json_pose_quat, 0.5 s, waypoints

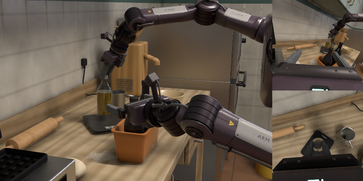R 758 -180 210, 49 -10 -87, -20 -98 0, 27. L 488 286 238, 75 -66 -7, -65 -75 11, 110. Camera 178 1191 502, 30 -93 -23, -95 -31 0
{"right": {"position": [0.758, -0.180, 0.210], "rotation": [0.025, 0.961, -0.099, 0.257], "gripper": 0.027}, "left": {"position": [0.488, 0.286, 0.238], "rotation": [0.275, 0.698, -0.219, 0.624], "gripper": 0.110}}

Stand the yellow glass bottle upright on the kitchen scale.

{"right": {"position": [0.757, -0.179, 0.208], "rotation": [0.025, 0.961, -0.099, 0.258], "gripper": 0.000}, "left": {"position": [0.487, 0.287, 0.238]}}
